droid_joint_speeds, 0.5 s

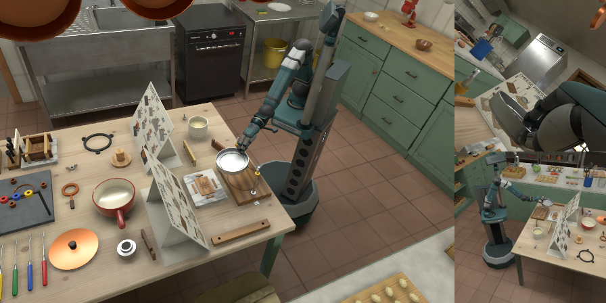R joints -89 22 115 -30 0, 60 645 197, 1 59 -81, 2 81 59, 0, tips 15 41 124, 21 56 125, 4 53 126. Torso joints 551. Base. Camera -434 1636 1201, 37 -64 -68, -82 -57 8

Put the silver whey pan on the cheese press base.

[-0.11, 0.21, 0.45, -0.71, -0.01, 1.00, 0.000, 0.000, 0.000, 0.000, 0.000, 0.000, 0.000, 0.000, 0.000, 0.000, 0.000, 0.000, 0.000]
